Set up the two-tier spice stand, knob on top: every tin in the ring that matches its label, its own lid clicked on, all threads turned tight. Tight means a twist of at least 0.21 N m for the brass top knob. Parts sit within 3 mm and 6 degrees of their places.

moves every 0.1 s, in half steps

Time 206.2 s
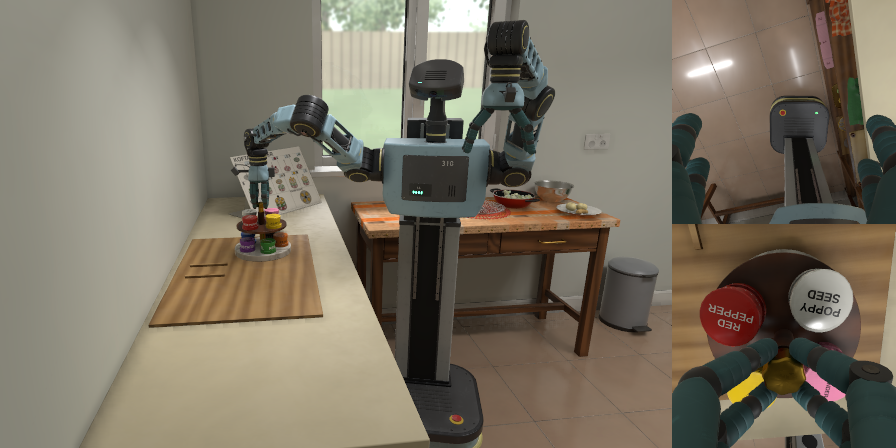C517 R436603647501600500505500600008t518488632i519512631m481513632r481487631e483526592 L589536513500600500401500516112t519566631i519434631m481434631r481566631e627514571

R501500502500622500500t500515492i500479488m500476487r500523488
R503498503500634500500t500518490i500475485m500472484r500527484
R504498501500640500500t500518490i500474484m500471482r500528483
R502498501500642500500t499516490i500473482m500469480r500531480
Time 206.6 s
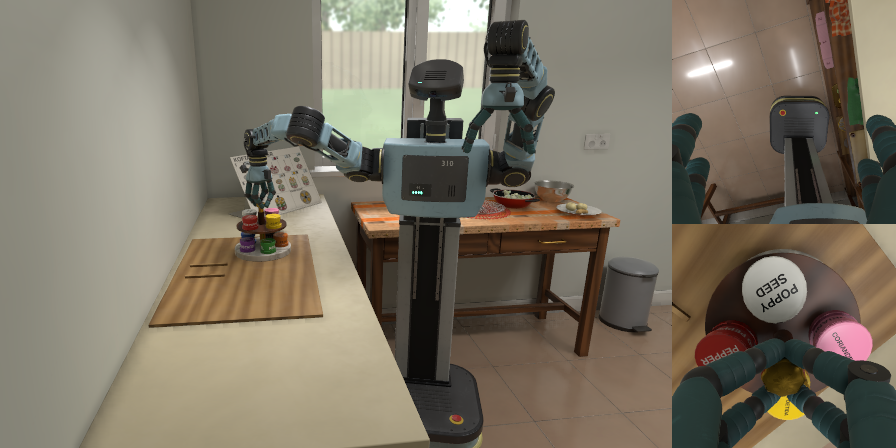C517 R436604647501600499571500570000t520495628i519507629m481509630r481490630e481533588 L589536513500600500401500516112t519566631i519434631m481434631r481566631e627514571

R502496501502642501500t499515491
R502496501502642501500i500474483
R502496501502642501500t499515492i500473483
R501496502500642500500
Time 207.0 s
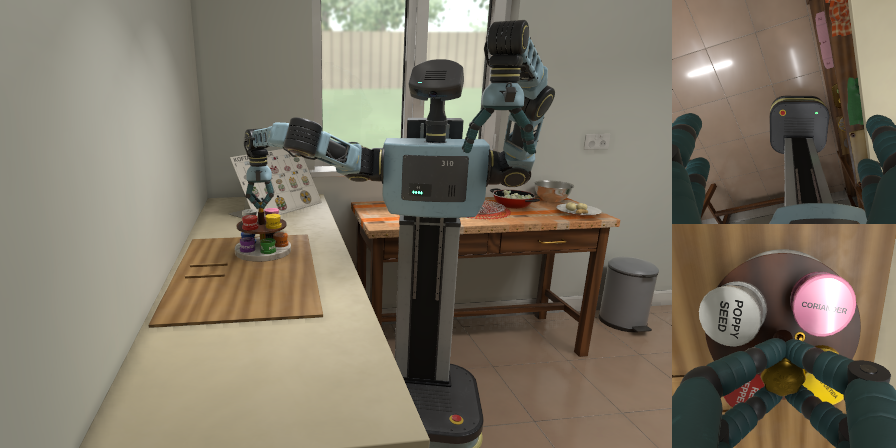C517 R436604647501600500600499498000t520495628i519507629m481508630r481491630e479539585 L589536513500600500401500516112t519566631i519434631m481434631r481566631e627514571

R501496502500640500500
R501496502500642500500
R501496502502642501500
R501496502502642499500e490544491
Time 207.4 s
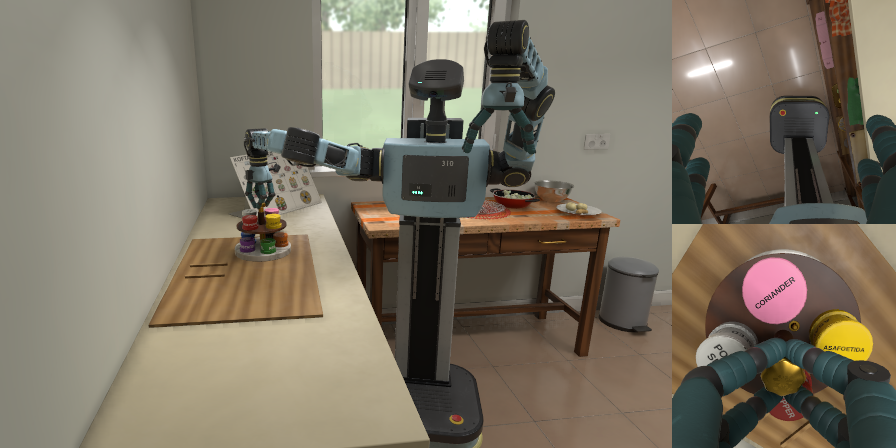C517 R436604647500600500569500428000t520495628i519507629m481507630r481492630e477545583 L589536513500600500401500516112t519566631i519434631m481434631r481566631e627514571

R501498502501640498500
R501498502500632500500
R501496502500622500500
R501496502500608500500
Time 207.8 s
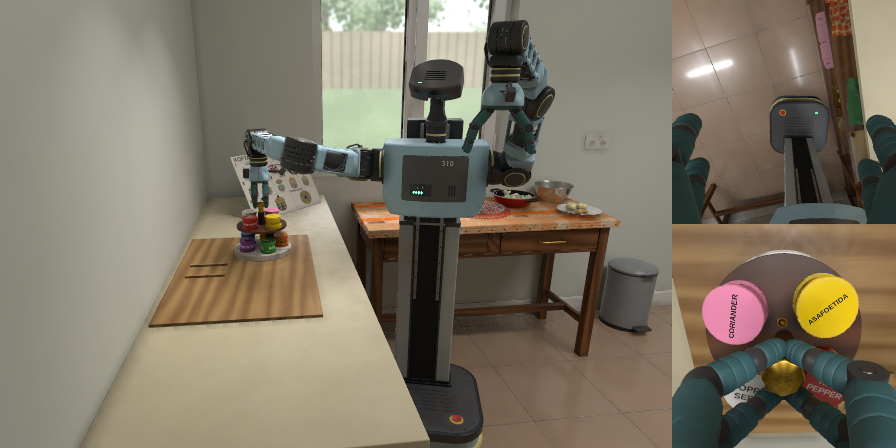C517 R436604647500600500503500400000t520495628i519507629m481507630r481492629e476551582 L589536513500600500401500516112t519566631i519434631m481434631r481566631e627514571

R501498502500594500500
R501498502500580500500
R501498502500566500500
R501496502500548500500
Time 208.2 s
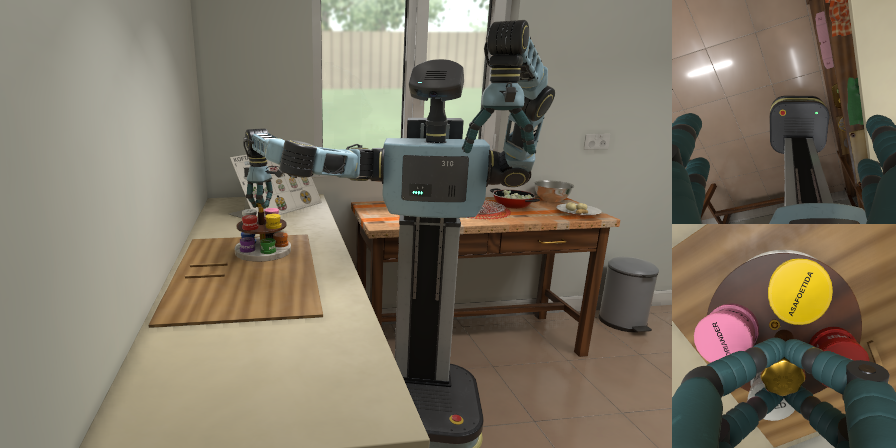C517 R436604647500600500461500408000t520495628i519506629m481507629r481492629e475554582 L589536513500600500401500516112t519566631i519434631m481434631r481566631e627514571

R501496502500530500500
R503496503500518500500
R503496503500514500500
R503496503500512500500
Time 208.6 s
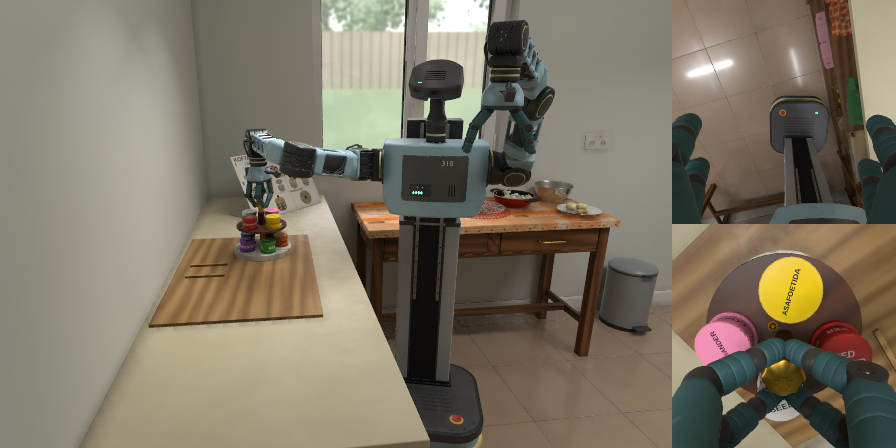C517 R436604647500600500451500413000t520495628i519506629m481507629r481492629e475554582 L589536513500600500401500516112t519566631i519434631m481434631r481566631e627514571

R503496503500512500500
hold
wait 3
Rt499513493i500477485m500475484r500525484
Rt499500499i500492495m500491494r500509494
